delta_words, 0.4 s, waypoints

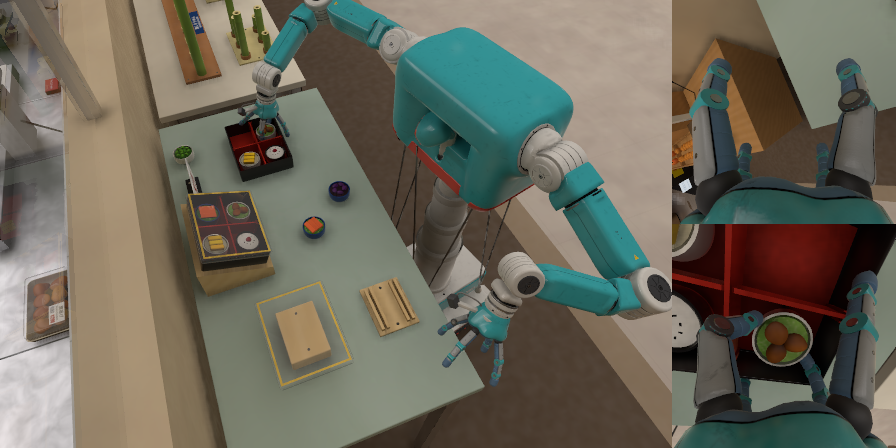R -274 1068 1173, -17 99 -2, 18 5 98, 60, tips 0 -38 123, 85 0 118, 0 36 123, -76 0 122. L 246 953 341, -39 81 -44, -58 16 80, 126, tips 0 73 123, 73 0 123, 0 -73 123, -73 0 123. Base. Camera 1107, -3 81 58, 100 3 0

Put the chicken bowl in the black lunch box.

R down 1 tipaway 0 open 5t500498500i500500500m500503500r499500499 L left 1 down 1
